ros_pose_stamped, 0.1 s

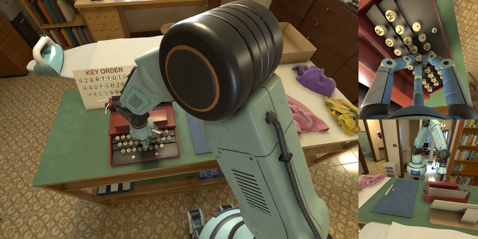R 378 295 893, 8 0 -100, -51 86 -4, 16, tips 0 -16 146, 14 8 147, -14 8 147. Base. Head -8 56. Camera 43 200 1515, 55 -8 -83, -14 -99 0
pose: {position: {x: 0.3777, y: 0.2952, z: 0.8930}, orientation: {x: -0.263, y: 0.964, z: -0.013, w: 0.038}}
gripper: {position: 0.0162}
thumb: {thumb_x: 0.0000, thumb_y: -0.0158, thumb_z: 0.1464}
index: {index_x: 0.0142, index_y: 0.0083, index_z: 0.1466}
middle: {middle_x: -0.0139, middle_y: 0.0080, middle_z: 0.1470}
base: {forward: 0.0000, left: 0.0000, turn_left: 0.000}
head: {pan: -0.138, tilt: 0.980}

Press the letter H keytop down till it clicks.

pose: {position: {x: 0.3789, y: 0.2958, z: 0.8927}, orientation: {x: -0.265, y: 0.963, z: -0.014, w: 0.052}}
gripper: {position: 0.0080}
thumb: {thumb_x: 0.0000, thumb_y: -0.0119, thumb_z: 0.1464}
index: {index_x: 0.0103, index_y: 0.0058, index_z: 0.1465}
middle: {middle_x: -0.0089, middle_y: 0.0051, middle_z: 0.1465}
base: {forward: -0.0001, left: 0.0000, turn_left: 0.000}
head: {pan: -0.138, tilt: 0.978}
